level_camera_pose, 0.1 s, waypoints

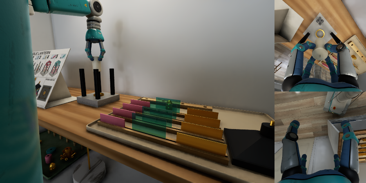R 369 -65 -113, 0 100 0, -15 0 99, 126, tips 0 -73 123, 72 0 123, 0 72 123, -72 0 123. L -198 -30 613, 1 100 0, 52 0 85, 33, tips 0 24 123, 25 0 122, 0 -23 123, -22 0 123. Base. Head 51 12. Camera 986, 0 21 98, 100 0 0
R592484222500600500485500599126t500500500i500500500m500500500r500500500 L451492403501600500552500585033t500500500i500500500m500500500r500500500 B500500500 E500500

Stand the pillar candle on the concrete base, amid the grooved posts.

L450509404500600501552499585019t500483492i476500488m500523487r525500486 E499500
